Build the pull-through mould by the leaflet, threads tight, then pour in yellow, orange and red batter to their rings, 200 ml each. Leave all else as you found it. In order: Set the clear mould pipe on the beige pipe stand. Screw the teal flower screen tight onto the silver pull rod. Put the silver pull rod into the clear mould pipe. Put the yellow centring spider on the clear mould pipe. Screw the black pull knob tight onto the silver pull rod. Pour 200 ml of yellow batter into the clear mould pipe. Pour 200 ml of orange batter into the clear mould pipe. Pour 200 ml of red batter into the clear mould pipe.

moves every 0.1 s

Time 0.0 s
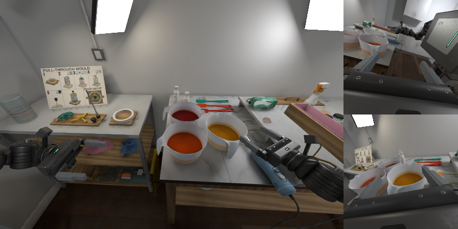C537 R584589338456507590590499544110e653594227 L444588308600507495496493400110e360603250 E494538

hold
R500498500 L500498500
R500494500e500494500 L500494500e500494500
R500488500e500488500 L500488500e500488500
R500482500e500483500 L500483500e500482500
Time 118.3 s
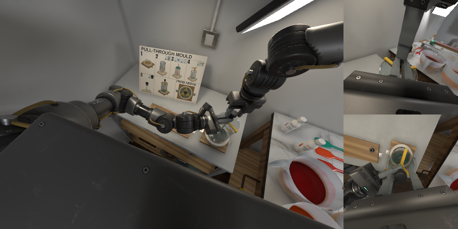C559 R569614319500600500599500511042e614513290 L571621319598513517517500402007e446607336 E521559

R500499500500443500500
R500499500501444500500e494492500
R500500500501444500500
R500500499500443500500
R500500499500443500500e495493499
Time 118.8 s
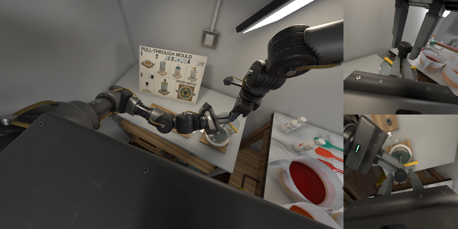C559 R569614318500600500541500591042e611510289 L571621319598512517517500402007e446608336 E521559

R500500500500443500500
R500500500500444500500
R500500500500444500500e495492499
R500499500500448500500
R500499500500467500500
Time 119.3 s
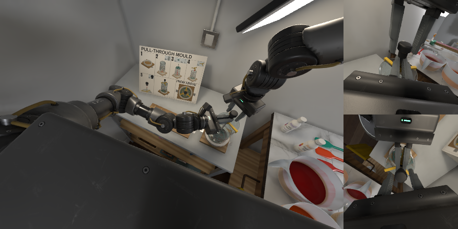C559 R569614319500600500447500585042e608506289 L571621319598513517517499402007e446608336 E521559

R499500500500487501500
hold
R500500500500500500460
R500500499500500500460
R500500499500500500460
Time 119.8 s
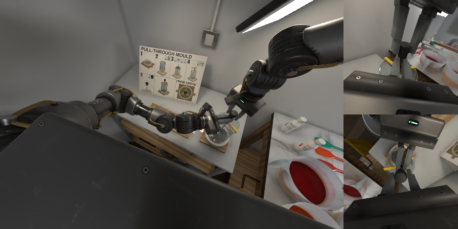C559 R569614319499600500443499582030e608506289 L571621319598513517517499402007e446608336 E521559

R500500500500500500468
hold
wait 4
R500500500500523500500
R500500500500546500500
R500500500500556500500e504506501
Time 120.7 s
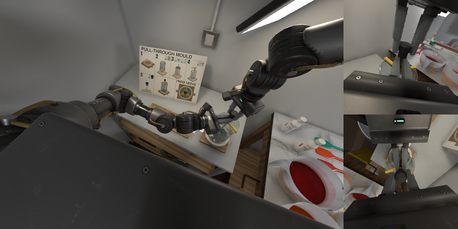C559 R569614319500600500472500596029e610507289 L571621319598513517517499402007e446608336 E521559

R500500500499556500500
R500500500499556500500
R500500500500556500500e504506500
R500500500500557500500
R500500500500556500500
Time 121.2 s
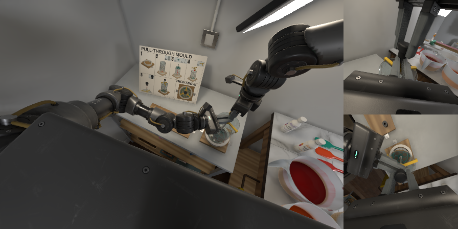C559 R569614319500600500569500573029e612510289 L571621319598513517517499402007e446607336 E521559

R500500500500556500500
R500500500500557500500e505506500
R500500500500557500500
R500500500500557500500
R500500500500557500500e505506500
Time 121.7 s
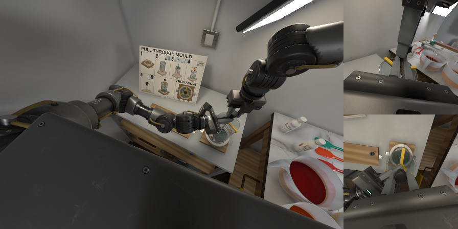C559 R569614319500600500598500478029e614514290 L571621319598513517517500401007e446607336 E521559

R500500500500556501500
R500500500500556501500
R500500500500556500500e504506500
R500500500500557500500
R499500500500557500500
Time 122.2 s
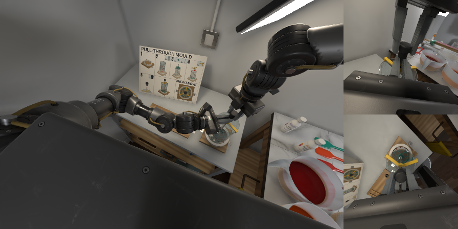C559 R569614319499600499530500405029e616518290 L571621319598513517517500401007e446607336 E521559

R500500500500556500500e503505500
R500500500500556500500
R500500500501556500500
R500500500501553500513
R500500500500534500500
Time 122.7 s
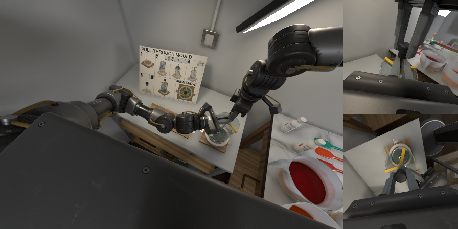C559 R569614319499600500435499424029e618522290 L571621319598512517517500401007e446608336 E521559

hold
hold
R499500500501496500500
R500500500501477500500e498494499
R500500500500456500500
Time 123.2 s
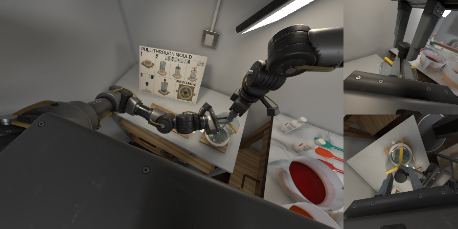C559 R569614319499600500437500422042e618521290 L571621319598512517517500402007e446608336 E521559

R500499500500446500500
R500499500500444500500e498493499
R500500499501443500500
R500500499501444500500e496492499
R500500499500444500500
